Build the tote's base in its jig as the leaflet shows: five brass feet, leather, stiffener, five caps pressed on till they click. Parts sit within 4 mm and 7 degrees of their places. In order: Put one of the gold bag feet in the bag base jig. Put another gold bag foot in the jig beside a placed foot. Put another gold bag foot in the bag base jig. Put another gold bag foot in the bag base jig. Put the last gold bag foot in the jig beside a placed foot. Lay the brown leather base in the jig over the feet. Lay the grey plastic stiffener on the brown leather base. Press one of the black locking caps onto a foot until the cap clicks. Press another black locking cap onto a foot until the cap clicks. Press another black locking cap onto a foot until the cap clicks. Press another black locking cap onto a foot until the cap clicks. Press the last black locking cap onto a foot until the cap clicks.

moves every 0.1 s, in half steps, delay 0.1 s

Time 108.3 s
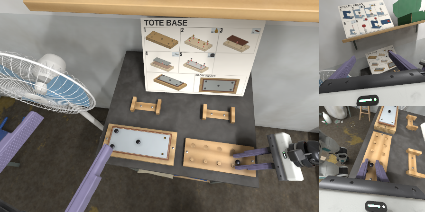C565 R552669268434575500500500600026e654604221 L457569269539507592592507461128e410633185

hold
hold
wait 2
R500488500
R499476501
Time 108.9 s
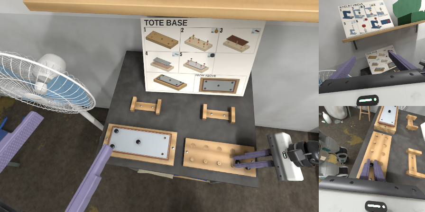C565 R552668268434575500500500600015e654604221 L457569269539507592592507461128e410633185

R490456505500502500500
R478442506
R455446516500504500500
R430458525500508500500
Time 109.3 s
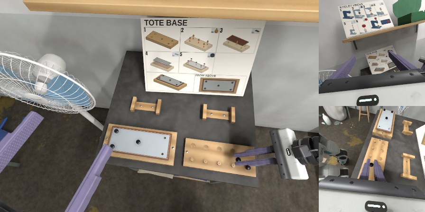C565 R549658269434575501502500600015e653603222 L457569269539507592592507461128e410633185

R413474531500508500500
R405488534500508500500
R402494534501508501500
R402496534501508501500
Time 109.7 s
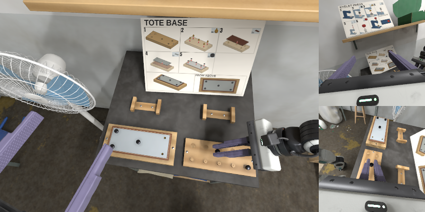C565 R530653276434575504507501600015e638625235 L457569269539507592592507461128e410633186

R403498536501508501500
R403502536501510501500
R403504533501510501500
R405508534501508501500
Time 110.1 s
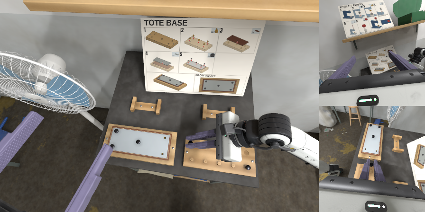C565 R508653283434575508513501599015e618633248 L457569269538507592592507461128e410633186

R413518531501508501500
R424530528501508501500
R451532520501506501500
R475526512501504501500
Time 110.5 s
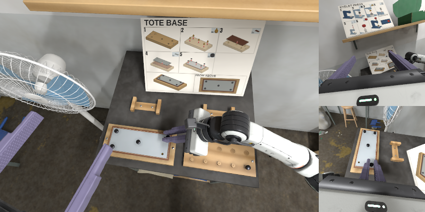C565 R491657289435575511518500598015e599636255 L457569269539507592592507461128e410633186

R492516506
R499506501
hold
hold
hold
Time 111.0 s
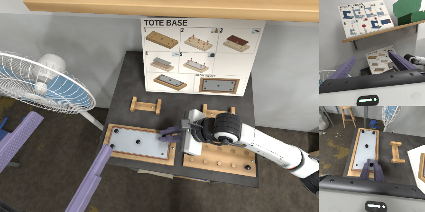C565 R488660290435575513520500598015e596637254 L457569269539507592592507461128e410633185

R501506501
R501512501
R500516500
R500516500
hold
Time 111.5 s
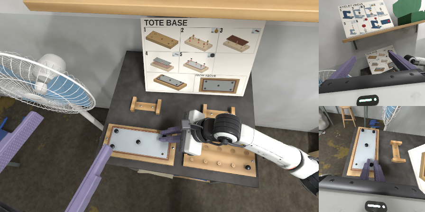C565 R488662291435575513520500598015e597638254 L457569269539507592592507461128e410633185

hold
hold
hold
R501516499
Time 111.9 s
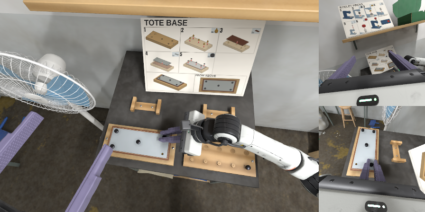C565 R488663291434574513520500598015e597638253 L457569269539507592592507461128e410633185

R501524499
R503528500
R503532500
hold
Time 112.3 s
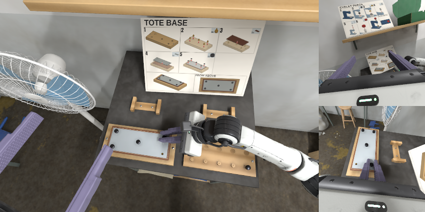C565 R488663291433573514519499598016e598639253 L457569269539507592592507461128e410633185

R503524500497502494500
R503516500
R503504500
R501498499
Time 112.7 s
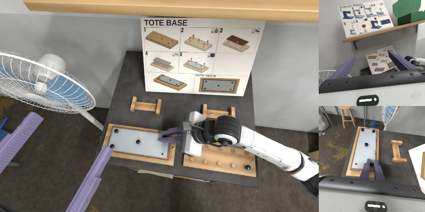C565 R488664291434574514520500598015e597639253 L457569269539507592592507461128e410633185

R500494500
hold
R500494500
hold
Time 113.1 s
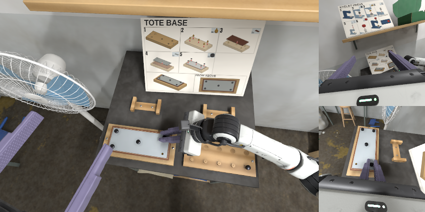C565 R488663291435575513520500598015e597638254 L457569269539507592592507461128e410633186

hold
hold
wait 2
R500502500
R500504500500500500510
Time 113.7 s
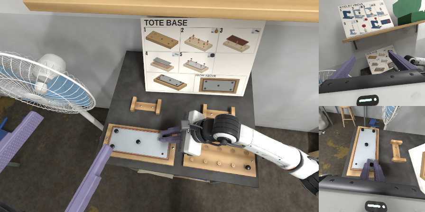C565 R488663291435575513520500598015e597638254 L457569269539507592592507461128e410633186

R500504500
hold
hold
hold
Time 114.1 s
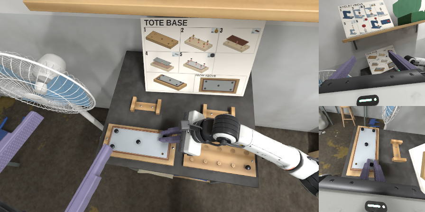C565 R488663291435575513520500598015e597638254 L457569269539507592592507461128e410633185

hold
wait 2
R500490500
R503478500500498500503
R511464497
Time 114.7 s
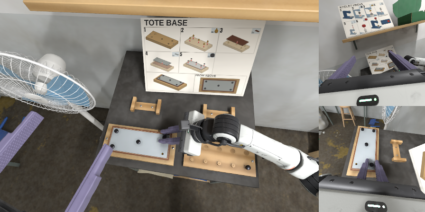C565 R488663291435575513520500598025e597638254 L457569269539507592592507461128e410633185

R525458491500496500500
R549466480500492500500
R571480471499490499500
R587488466499490499500e577496471
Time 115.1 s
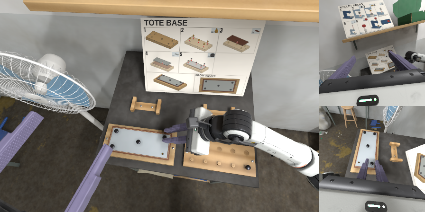C565 R494655288435575511517500599025e602634255 L457569269539507592592507461128e410633185

R595492463500488500500
R599496462500488500500
R599498462499490499500
R598500460499488499500
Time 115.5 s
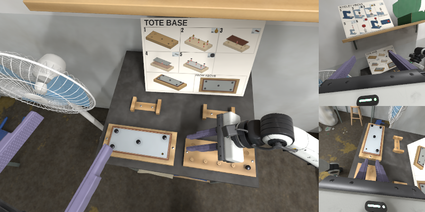C565 R514652281434575506509499600028e621632247 L457569269539507592592507461128e410633185

R598502460499488499500
R601504460499488499500
R598506463497490500500
R574506471497492500500
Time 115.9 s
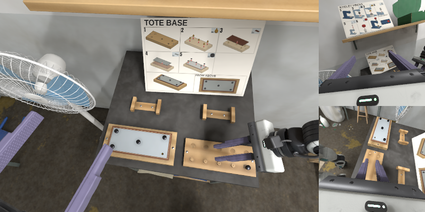C565 R536653272434575501501500600028e642621233 L457569269539507592592507461128e410633185

R552504480500494500500
R542504485500494500500
R539504482499494499500
R539510482499494499500e511360488
